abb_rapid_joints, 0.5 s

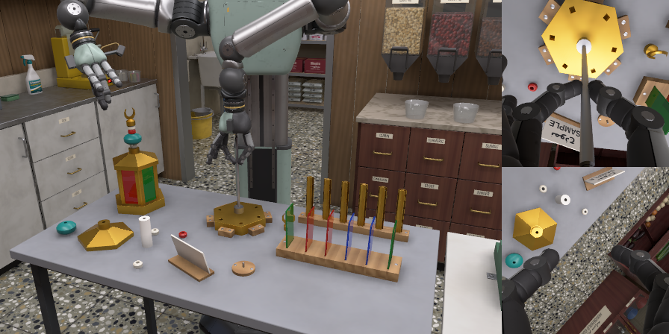R joints 132 75 -122 109 -70 21 92, 521 -360 1245, 26 35 -90, 75 52 42, 51, tips 0 -36 145, 23 101 131, 0 33 146, -23 101 131. L joints 103 1 -117 106 -62 6 93, 405 -35 1046, -1 2 -100, 19 98 2, 2, tips 0 10 145, 23 -79 144, 0 -9 146, -23 -79 144. Torso joints 911. Base. Camera 1613 140 1489, -93 -10 -36, -10 99 -2
T_ROB_R: MoveAbsJ [132.0,75.0,-121.5,109.2,-69.9,21.2,91.5], vmax, fine, tool0;
T_ROB_R: g_MoveTo 51.4;
T_ROB_R: Set_thumb [0.0,-35.7,144.8];
T_ROB_R: Set_index [23.0,100.9,130.7];
T_ROB_R: Set_middle [0.0,33.3,146.0];
T_ROB_R: Set_ring [-23.0,100.9,130.7];
T_ROB_L: MoveAbsJ [103.0,0.8,-116.9,106.4,-61.7,5.7,92.8], vmax, fine, tool0;
T_ROB_L: g_MoveTo 1.8;
T_ROB_L: Set_thumb [0.0,10.3,144.6];
T_ROB_L: Set_index [23.0,-79.5,144.3];
T_ROB_L: Set_middle [0.0,-9.2,146.0];
T_ROB_L: Set_ring [-23.0,-79.5,144.3];
Set_torso [911.4];
Set_base [0.0,0.0,0.0];

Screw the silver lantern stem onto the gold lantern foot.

T_ROB_R: MoveAbsJ [131.9,75.0,-121.6,109.1,-69.8,21.1,91.4], vmax, fine, tool0;
T_ROB_R: g_MoveTo 52.0;
T_ROB_R: Set_thumb [0.0,-36.0,144.8];
T_ROB_R: Set_index [23.0,103.1,129.4];
T_ROB_R: Set_middle [0.0,33.7,146.1];
T_ROB_R: Set_ring [-23.0,103.1,129.4];
T_ROB_L: MoveAbsJ [110.3,-3.5,-124.7,108.0,-51.0,8.8,32.1], vmax, fine, tool0;
T_ROB_L: g_MoveTo 0.0;
T_ROB_L: Set_thumb [0.0,-6.4,136.6];
T_ROB_L: Set_index [23.0,-77.9,145.2];
T_ROB_L: Set_middle [0.0,15.8,132.0];
T_ROB_L: Set_ring [-23.0,-77.9,145.2];
Set_base [-0.1,0.0,0.0];
